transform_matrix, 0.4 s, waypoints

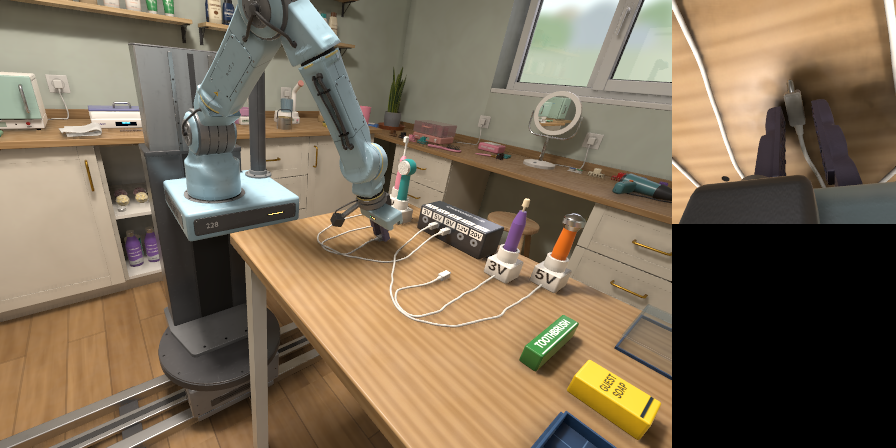R 467 272 21, 1 38 -92, 100 -3 0, 22. Base. Camera 969 -250 366, -72 55 -42, 58 81 8
matrix: 0.026 1.000 0.007 0.467 0.923 -0.027 0.384 0.272 0.384 -0.003 -0.923 0.021; gripper: 0.022
base: 0.000 0.000 0.000

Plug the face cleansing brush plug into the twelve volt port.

matrix: 0.026 1.000 0.009 0.467 0.923 -0.027 0.384 0.274 0.384 -0.002 -0.923 0.015; gripper: 0.000
